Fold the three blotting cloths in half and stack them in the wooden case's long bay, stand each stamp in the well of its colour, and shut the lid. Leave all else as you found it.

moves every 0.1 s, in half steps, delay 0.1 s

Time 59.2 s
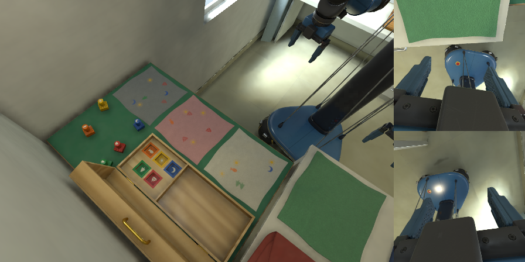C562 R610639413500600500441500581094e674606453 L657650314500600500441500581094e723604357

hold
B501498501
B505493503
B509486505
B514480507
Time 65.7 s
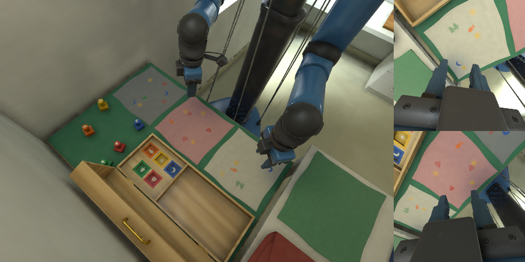C562 R503643363499600501488499599040e518605440 L560648305500600500487500599040e598605373

R555504456499534498500 L531498493500534500500
R557504455499532498500 L531498493498534501500
R557504455500532500500 L531498493498532499500
R555504456500534500500 L533496492499532498500
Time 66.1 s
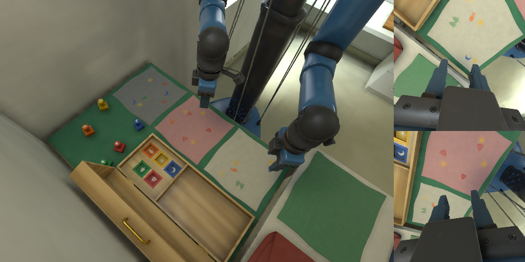C562 R516644354500600500513500599040e519604432 L567648303499600500514500599040e600605374

R555504456498534499500 L533496492500534500500
R555504456498534499500 L531498493500534500500
R555504456500534500500 L532498494500534500500
R555504456500534500500 L534498494500534500500
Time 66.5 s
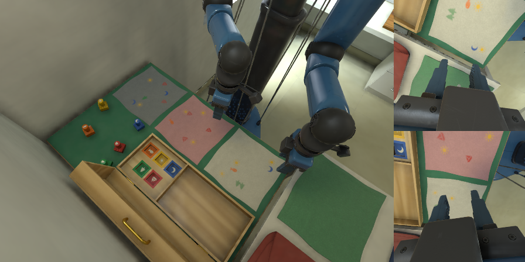C562 R528645343500600500539500592040e522601423 L574647301500600500538500592040e601605374

R555502456498534499500 L533498492499534498500
R552502459498530499500 L529498493499530498500
R542502466500524500500 L524498495500524500500
R527502479500516500500 L516498497500516500500
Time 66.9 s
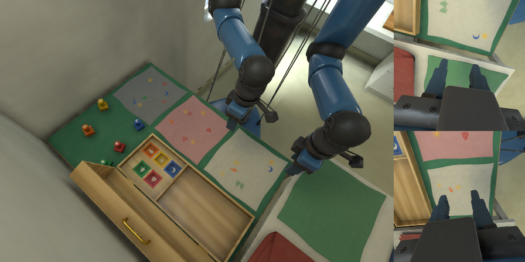C562 R540646334500600500560500580040e526597413 L581647299500600500559500580040e602605375

hold
R501498498499502498500
R498498501
hold
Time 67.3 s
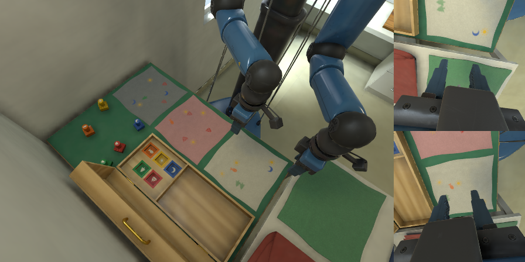C562 R542646332500600500564500577040e528596410 L582647299500600500563500577040e602605375

hold
hold
R500506500 L500506500
R500516500e500516500 L500516500e500516500
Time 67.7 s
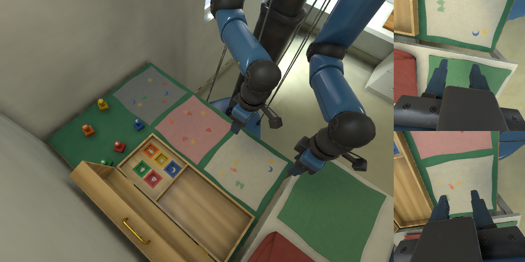C562 R542646332500600500564500577040e528596410 L582647299500600500563500577040e602605375

R500528500e500532500 L500526500e499532498
R500538500e500542500 L500536500e499542498
R500546500e501542502 L500546500e500542500
R500552500e501542502 L500552500e501542502
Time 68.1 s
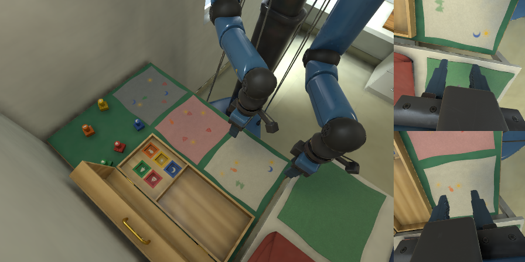C562 R542654332500600500564500577040e528602410 L582654299500600500563500578040e602611375

R501550502e501542502 L500550500e501542502
R500542500e501542502 L500544500e500542500
R500538500e500542500 L501540502e500542500
R500538500e500542500 L500538500e500542500
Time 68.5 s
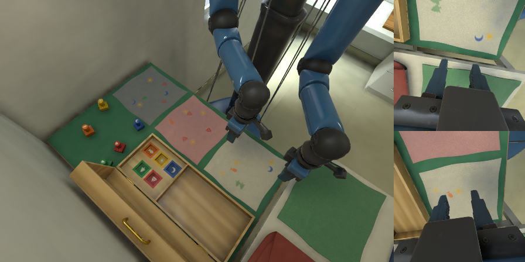C562 R542664332500600500564500577040e528611410 L582665299500600500563500578040e602620375

R500540500e501542502 L500540500e500542500
R500542500e501542502 L500540500e500542500
R500540500e500542500 L500540500e500542500
R500542500e501542502 L500540500e500542500
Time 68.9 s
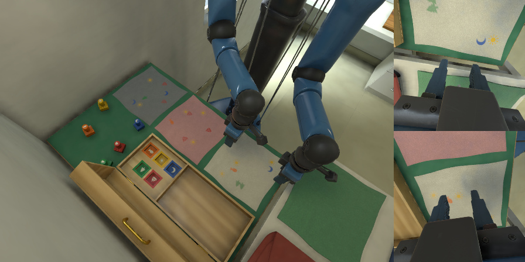C562 R542674332500600500564500577040e528620410 L582674299500600500563500578040e602630375

R500542500e501542502 L500540500e500542500
R501540502e501542502 L500540500e500542500
R500538500e501542502 L500540500e500540500
R500538500e500540500 L500538500e500540500
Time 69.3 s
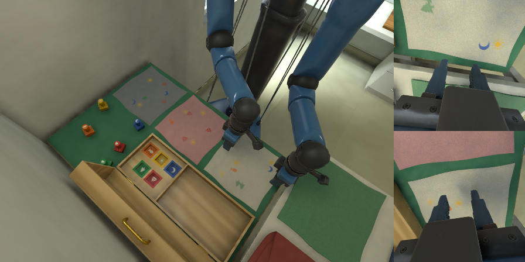C562 R542683332500600500564500577040e528630410 L582683299500600500563500578040e602639375

R500534500e500540500 L500534500e499540498
R500522500e500536500 L500522500e499536496
R500510500 L501510502
L501502502
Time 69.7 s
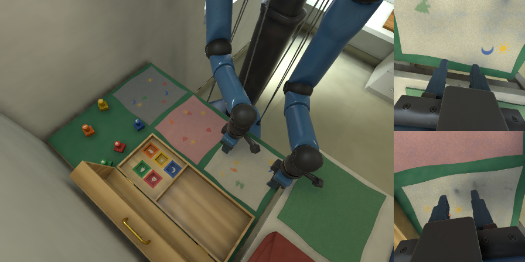C562 R542689332500600500564500577040e528638410 L582689299500600500563500578040e602648375

hold
hold
R499522504 L499522502500502500500
R500542506 L497544503
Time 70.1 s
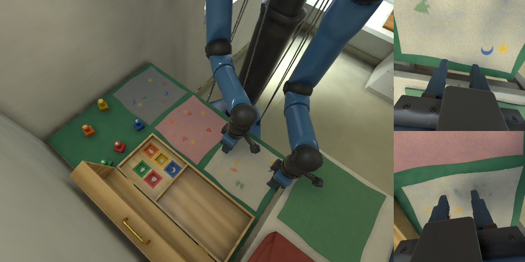C562 R542690332500600500564500577040e528638410 L582690299500600499563501577040e602648375

R500548508500502500500 L497548503502502499500
R500542506 L497542503
R499532504 L499532502
R499522502 L501522502
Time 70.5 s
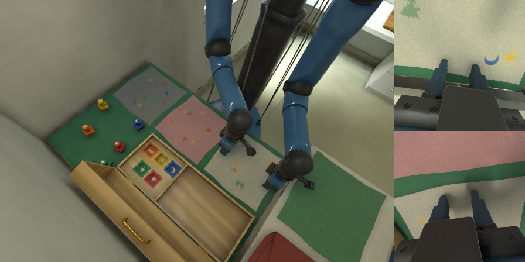C562 R542700334500600500564500576040e528639412 L581700300500600501564499577040e602648376

R500510500 L500510500
hold
R500506500
R500506500500500500495 L500508500500500500495
hold
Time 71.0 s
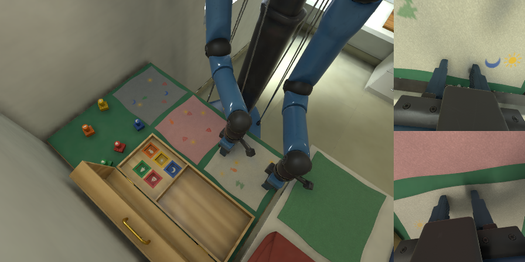C562 R542701333500600500564500576040e528639412 L581701300500600500564500577040e603648376

hold
R500506500500500500505 L500508500502500501505
R500506500500500500505 L500508500502500501505
R500506500500500500505
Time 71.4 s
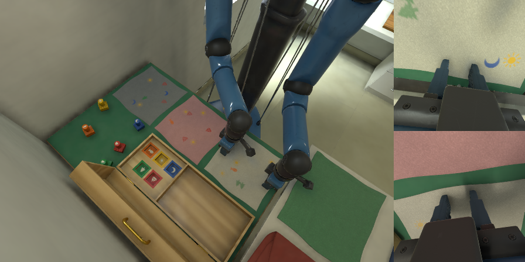C562 R542701334500600500564500576036e528639412 L581701300500600500564500577036e603648376

R498506499500500500505 L500508500500500500505
R498506499500500500505
R498506499500500500505 L500508500500500500505
R498506501501500502505
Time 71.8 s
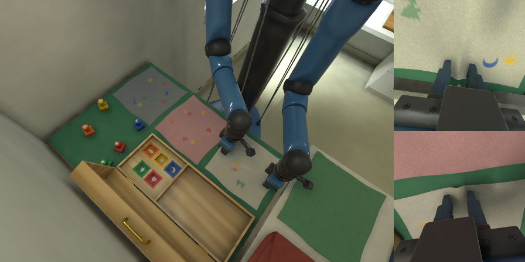C562 R542701334500600500564500576028e528639412 L581701300500600500564500577030e603648377

R500506500501500502505 L500508500502500501505
R500506500500500500505
R498506499500500500505 L500508500500500500505
R498506499500500500505
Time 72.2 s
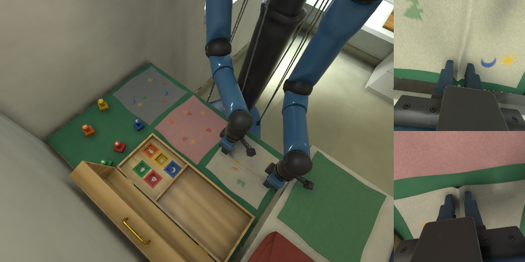C562 R542701334500600500564500576020e528639412 L581701300500600500564500577023e603648376

R498506499500500500505 L500508500502500499505
R498506499500500500505
R498506499500500500505 L500508500501500502505
R498506499500500500505
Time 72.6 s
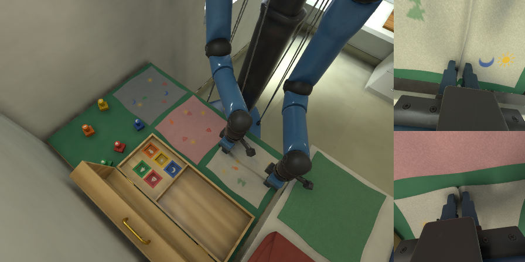C562 R542701334500600500565500576012e528639412 L581701300500600500564500577015e603648376

R500506500500500500505 L500508500502500499505
R500506500500500500505 L500508500502500499505
R498506501500500500505 L500508500500500500505
R498506501500500500505 L500508500500500500505
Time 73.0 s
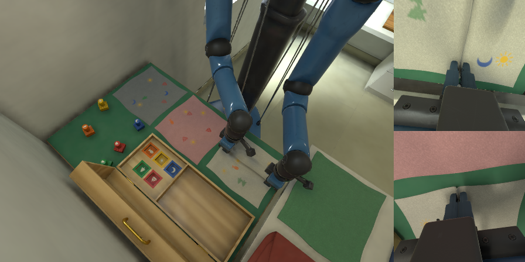C562 R542701334500600500565501576005e528639412 L581701300500600500564500577008e603648376

R498506499500500500505 L500508500502500499505
hold
L500508500501500502505
hold
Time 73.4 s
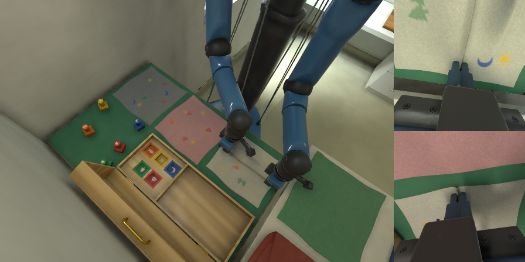C562 R542701334500600500565500576003e528639412 L581701300500600500564500577003e603648376

L501508502502500499500
hold
hold
R498488499 L500490500
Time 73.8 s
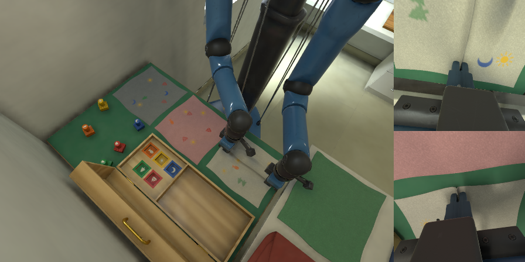C562 R542701334500600500565500576003e528639412 L581701300500600500564500577003e603648377

R498470499 L500470500
R498448499499500502500 L499448498499500502505
R498434499495500506500 L498434499494500506500
R493426496487500512500 L493426496485500511500
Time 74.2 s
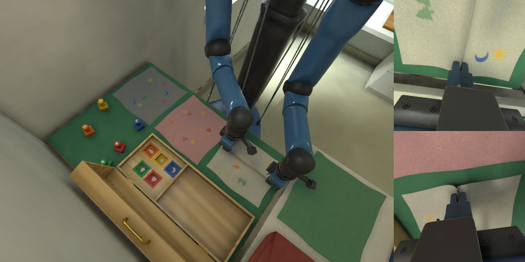C562 R541695333499600499565501576003e528640413 L581695300499600500564501577002e602648376

R487422491479500519500 L489422491478500517500
R483422486475500520500 L483422486477500520500
R476424482475500520500 L475426480475500520500
R459434469479500519500 L458434467477500520500
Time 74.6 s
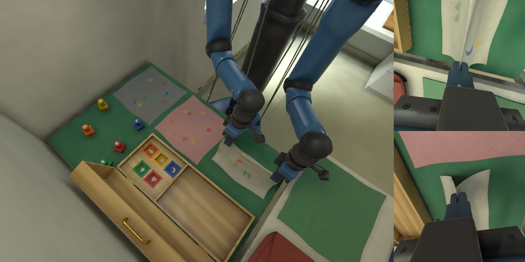C562 R539677331487598485563520575003e529641416 L579678298488598485563519575002e603648379

R442444453481500519500 L442442453480500517500
R428450443484498515500 L430450442483500514500
R422456438485498513500 L424458437485498513500
R425464433486500510500 L426466435487498512500
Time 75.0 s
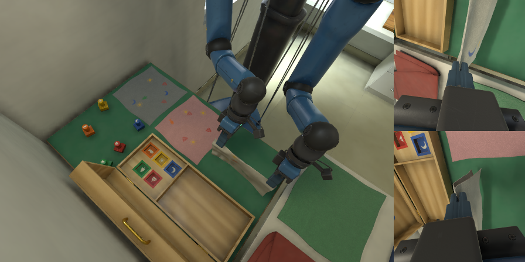C562 R527664322475592470559539571003e528640413 L567664288476592470559538571002e601648373

R429472432490500509500 L429472434490500509500
R433484431494500506500 L433484431494500506500
R436492428 L436494428
R437498425 L437498425
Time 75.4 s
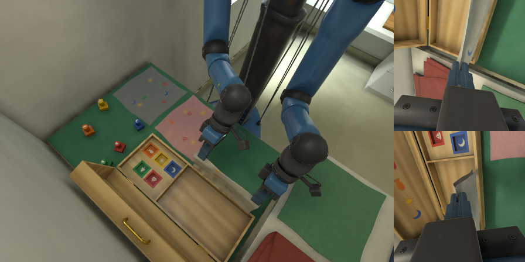C562 R511658307469588464556547568003e524635403 L551658274470588464556547568002e595645360

R439500423 L439500423
R439500423 L439502423
R442500426 L441502424
R445504429 L445504429
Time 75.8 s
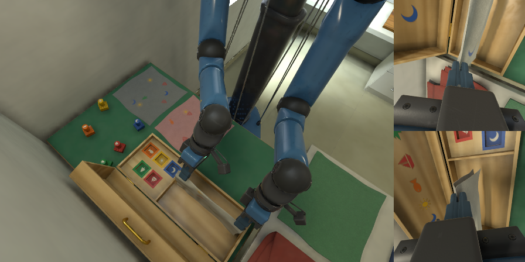C562 R497658291469588464556548568003e518624390 L537658257469588464556547568002e586638345

R449510436 L450512438
R466528458 L466530458
R485546479 L485546477
R499554496 L499554496
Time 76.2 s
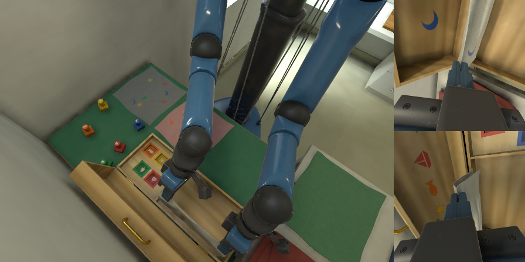C562 R486661277469588464556548568003e513611378 L526662244469588464556547568002e579630334

R509554508 L507554508
R519552521499500498500 L517552522499500498500
R524548530501500498500 L526548532501500498500
R528544535 L530544535503500497500
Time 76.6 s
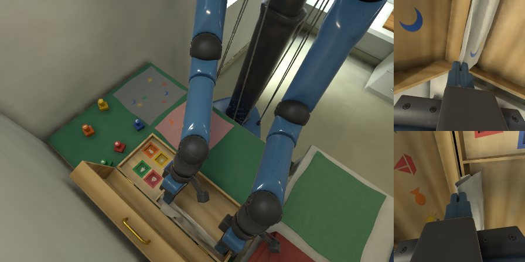C562 R487673279469588463556548568003e513613379 L527673245470588464556547568002e581632337

R530544537503500497500 L530542535
R530544535 L530544535502500499500
R527544534504500499500 L530544535504500499500
R528544535 L530544535503500497500
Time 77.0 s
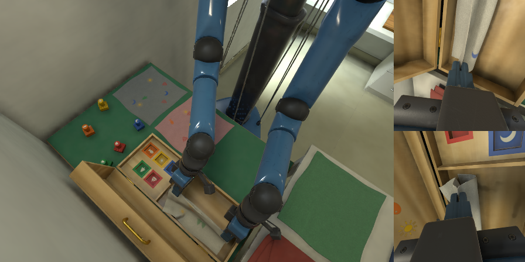C562 R493683286471589465557545568003e516621386 L533683253471589465557545569002e585638345

R528544535501500498500 L528544535
R527538534503500497500 L527538534501500498500
R526532532 L525532532503500497500
R524522530503500497500 L523522528503500497500
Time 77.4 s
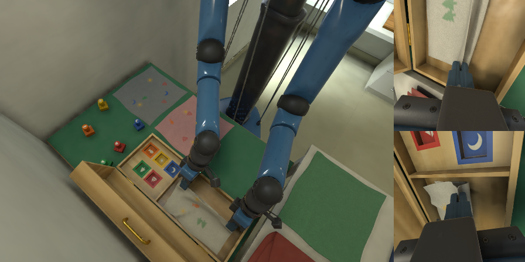C562 R499692294472590467558543569003e518627392 L539693260473590467558543570002e590642352

R521516527 L523516526
R513506515 L513508515502500499500
L504502505
R500500500
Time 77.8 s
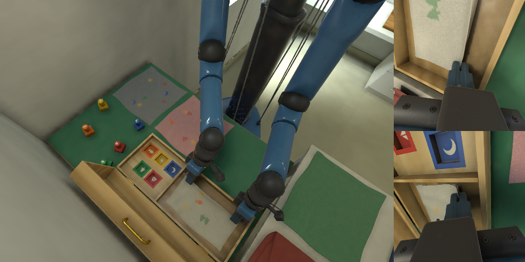C562 R504696299473591468558542570003e520630397 L544696266474591469558541570002e592644357

hold
hold
R500500500502500499515 L500498500500500500515
R500498500 L502494499
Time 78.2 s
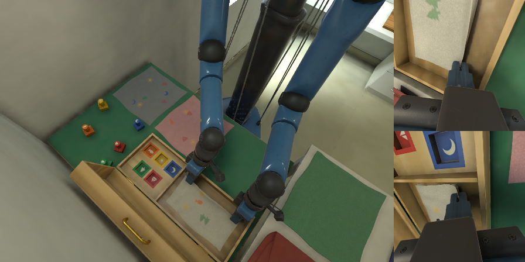C562 R504696299474591468558541570003e520630397 L544696265474591469558541570002e592644357

R506482506 L507478508
R514462517499500498500 L514462517
R518446524503500497500 L518446524503500497500
R516440533507500496522 L516440531506500494522
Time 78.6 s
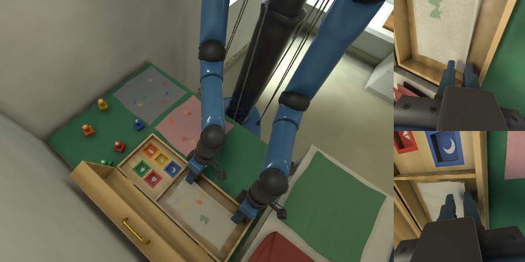C562 R505692300474592469559540570018e520632399 L545692267474591469558541570017e593644358

R502458554508500493500 L501458552508500493500
R488486577510502491500 L484484576510500491500
R477502595512502490500 L474500594512502490500
R471508603514502490500 L470508601512502490500
